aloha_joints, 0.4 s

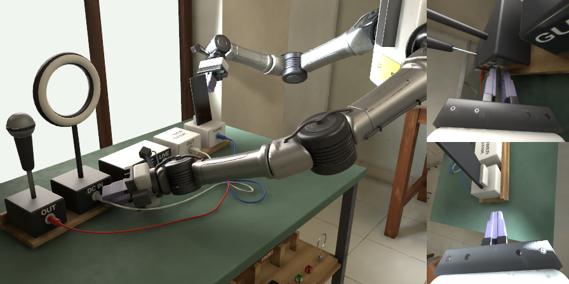R joints 48 39 -34 86 93 -79 149, 601 -219 148, 14 75 -65, 88 -40 -26, 0. L joints 63 34 -82 52 -21 -28 -150, 797 374 49, 96 16 -24, -19 -27 -95, 11. Torso joints 252. Base. Camera 527 1212 529, 4 -92 -38, -100 -4 0
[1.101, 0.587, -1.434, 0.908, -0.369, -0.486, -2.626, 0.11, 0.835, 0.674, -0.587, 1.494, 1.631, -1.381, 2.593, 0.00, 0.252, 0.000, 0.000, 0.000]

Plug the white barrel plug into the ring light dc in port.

[1.094, 0.582, -1.409, 0.887, -0.432, -0.394, -2.570, 0.00, 0.840, 0.673, -0.587, 1.486, 1.631, -1.384, 2.588, 0.00, 0.252, 0.000, 0.000, 0.000]
